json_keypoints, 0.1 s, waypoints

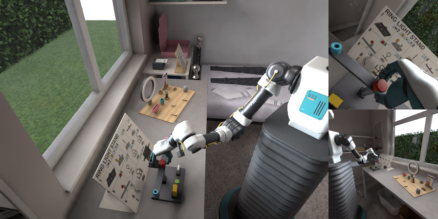R 562 -376 183, 0 0 -100, 74 -68 -1, 32, tips 16 23 124, 24 71 125, 6 71 125, -10 42 59, -22 41 53. Base. Camera 926 125 1002, -48 -61 -63, -76 64 -4
{"arm": {"points": [562.7, -376.6, 302.7, 543.0, -358.3, 182.9, 581.5, -393.9, 182.6], "thumb": [16.0, 23.4, 124.2], "index": [24.1, 70.8, 125.2], "middle": [6.2, 70.8, 125.1], "ring": [-10.0, 42.0, 58.7], "little": [-22.0, 40.8, 53.3]}, "base": [0.0, 0.0, 0.000]}

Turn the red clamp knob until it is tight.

{"arm": {"points": [562.8, -376.8, 302.8, 537.0, -369.1, 183.0, 587.2, -383.6, 182.6], "thumb": [15.7, 23.6, 124.1], "index": [24.1, 70.6, 125.2], "middle": [6.3, 71.2, 125.0], "ring": [-10.0, 42.0, 60.7], "little": [-22.0, 40.8, 55.3]}, "base": [-0.2, 0.1, 0.000]}
